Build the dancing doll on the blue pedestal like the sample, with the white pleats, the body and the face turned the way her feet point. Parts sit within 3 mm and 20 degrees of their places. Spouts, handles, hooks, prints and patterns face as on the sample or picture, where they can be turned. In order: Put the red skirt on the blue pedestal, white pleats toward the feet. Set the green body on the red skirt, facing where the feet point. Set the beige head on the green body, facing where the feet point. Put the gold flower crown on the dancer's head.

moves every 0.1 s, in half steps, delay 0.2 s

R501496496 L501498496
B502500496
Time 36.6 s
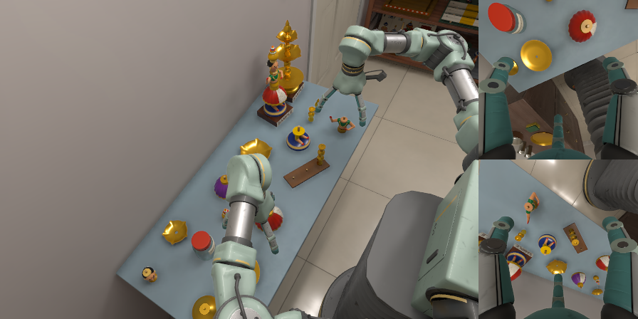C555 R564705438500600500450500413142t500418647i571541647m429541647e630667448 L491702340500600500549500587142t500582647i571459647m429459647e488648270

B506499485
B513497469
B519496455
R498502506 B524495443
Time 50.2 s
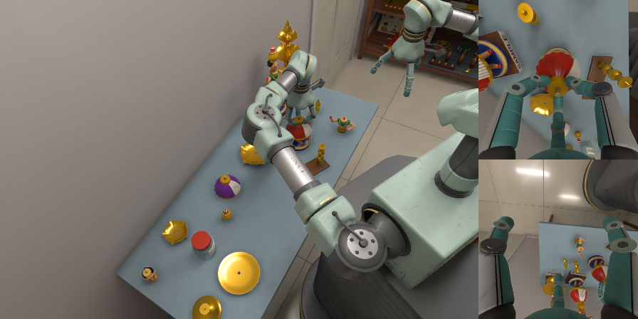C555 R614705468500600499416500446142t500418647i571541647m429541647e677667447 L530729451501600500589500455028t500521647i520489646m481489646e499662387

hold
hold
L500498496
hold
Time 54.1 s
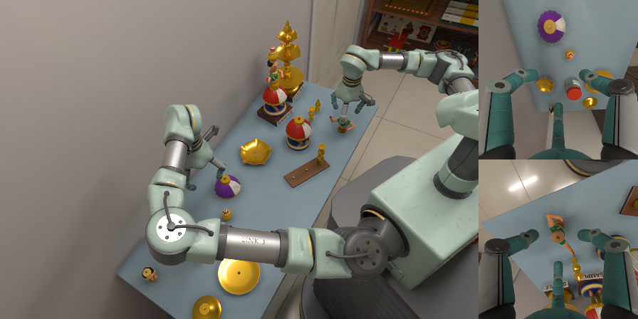C555 R573738462500600500401500487070t500457647i537522647m463521647e643690455 L451705379500600500599500489074t500546647i539478647m461478646e454649308

L413496397497488501500
L413496397499488502500
L413496397499488502500
L413500397499488502500
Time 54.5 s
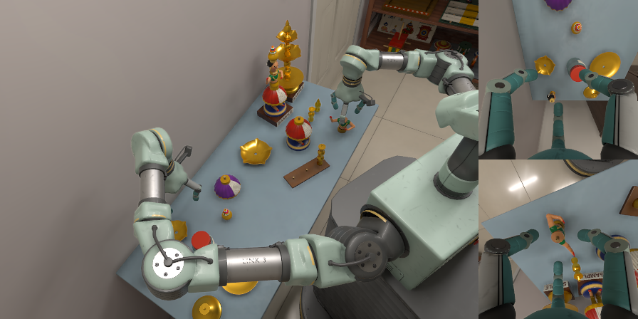C555 R573738462501600500401500487070t500457647i537522647m463521647e643690455 L435705362501600500600499497074t500546647i539478647m461478646e454652294

L415506400498488499500
L416516403500486500500
L423542412497486501500
L434570422499488502500
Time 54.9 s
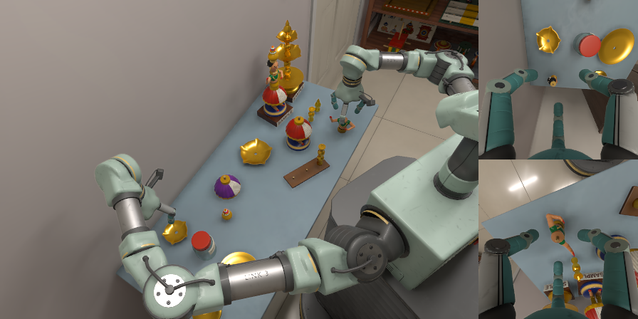C555 R573738462501600500401501487070t500457647i537522647m463521647e642690455 L419705344500600500600500505074t500546647i539478647m461478646e456656284

L451598440499488502500
L466612456499488502500
L480616473
L489610483499494502500
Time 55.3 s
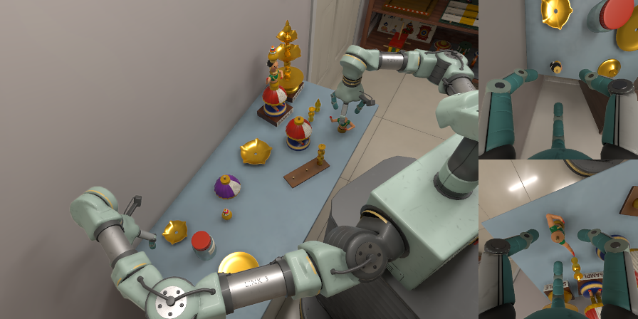C555 R573738462501600500401501487070t500457647i537522647m463521647e642690455 L406716330501600500599499512074t500546647i539478647m461478646e456661280

L497590490
L500564496
L503534499
L503512499
